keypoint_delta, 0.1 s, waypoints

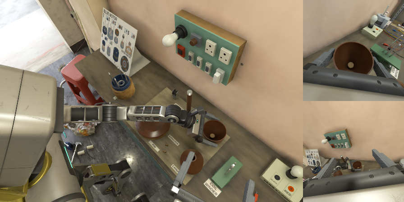R 78 404 77, 46 24 85, 87 4 -48, 110. L 167 767 310, 84 50 -23, -26 1 -96, 110. Base. Camera 1624, -12 83 54, 99 14 0

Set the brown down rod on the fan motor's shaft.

R500500500 L500500500504500517495500484 B500500500
